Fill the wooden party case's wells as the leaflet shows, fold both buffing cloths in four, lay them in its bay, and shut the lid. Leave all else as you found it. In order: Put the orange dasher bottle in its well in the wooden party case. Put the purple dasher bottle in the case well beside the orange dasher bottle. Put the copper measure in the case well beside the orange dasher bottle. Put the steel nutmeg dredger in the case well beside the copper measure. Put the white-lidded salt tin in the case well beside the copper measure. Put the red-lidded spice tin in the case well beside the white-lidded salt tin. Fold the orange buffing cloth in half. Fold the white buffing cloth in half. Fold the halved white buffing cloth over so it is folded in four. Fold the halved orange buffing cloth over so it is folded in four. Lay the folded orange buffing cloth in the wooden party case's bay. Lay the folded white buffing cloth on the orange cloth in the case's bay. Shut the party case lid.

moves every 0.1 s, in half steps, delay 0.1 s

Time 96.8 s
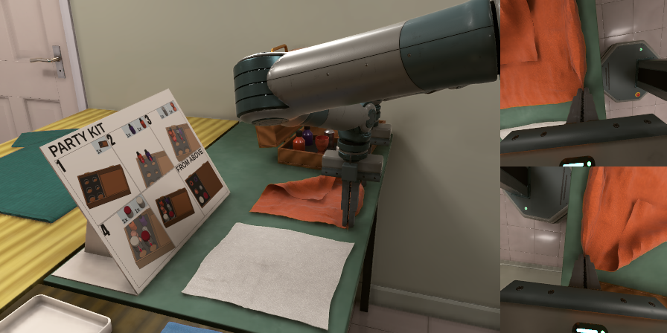C523 R574637540500600500406500534003e649565578 L553637485500600500593500465003e505539422

R494476501 L491476500
R486446503 L484446503
R474408506500500500490 L472408507e479432493
R466386508 L463386507e474412488
R453374509 L453376508
R444376509e426460518 L444376509
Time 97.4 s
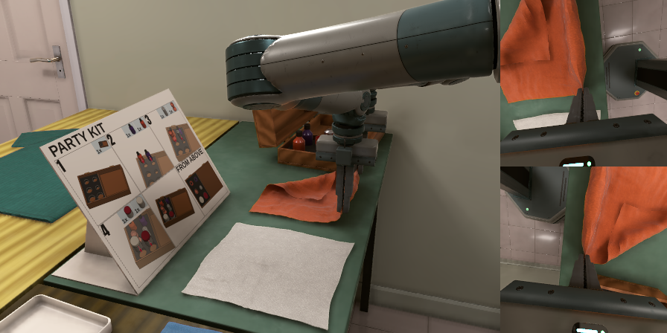C523 R569623541500600500406500534003e642561581 L548623486500600500594500465003e501527420

R436378509e417438525 L438380510500500500500
R434380510e415422526 L434380510
R434378510e417410525 L434380510
R436378509e423398524 L434380510
R436380509e425394519 L436382509
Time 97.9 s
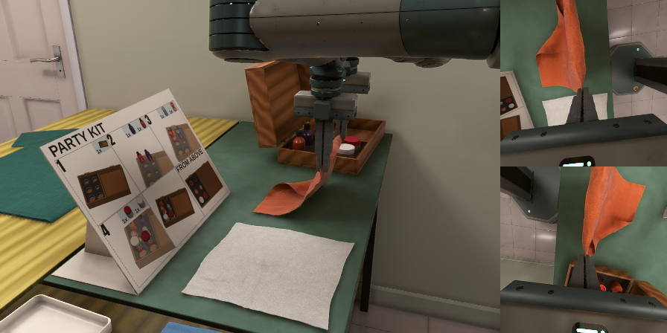C523 R556598544500600500406500534003e625545586 L535598489500600500594500465003e497509414

R434380510e429390515 L434382510
R433380508e433390508 L434380510
R433384508e436394502 L434384510
R439402508e442412495 L439402508
R451432504e457432494 L451434504
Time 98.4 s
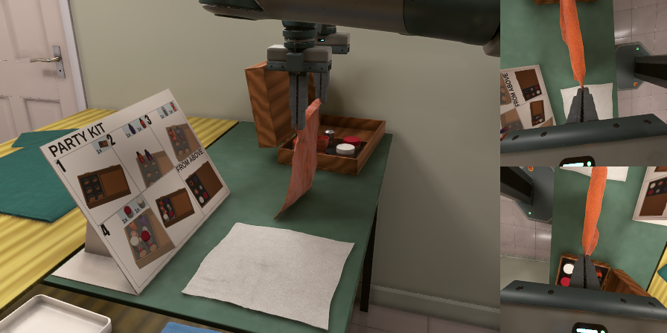C523 R542574546500600500406500534003e612522588 L521573492500600500594500465003e497495410

R485496496 L485498496
R522554487 L522556485
R561588475 L561590475
R584592468 L584592468
R596588464 L595590462e499552512
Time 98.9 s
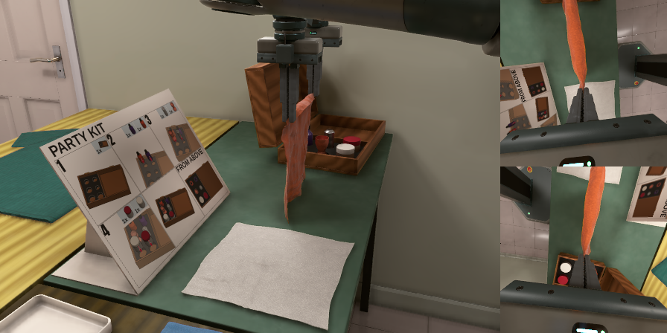C523 R543578544500600500406500535003e615523589 L522578490500600500594500465003e496500410

R597590461 L596590460e503552514
R593594463e561538506 L592596461e503556519
R585596465 L585596465
R573584471 L573584471
R559570475 L561570475
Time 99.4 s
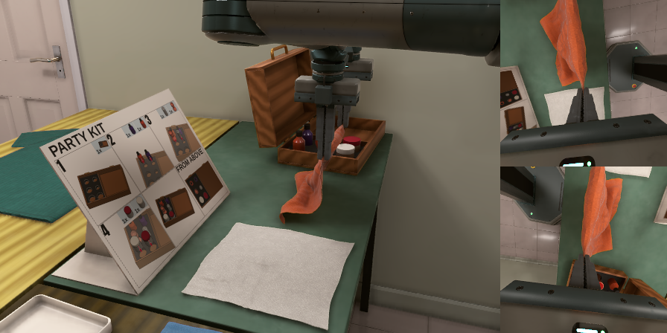C523 R562597537500600500406500535003e628531590 L541598483500600500594500465003e497511414

R539542483 L539542483
hold
R507504496 L506504495
hold
hold
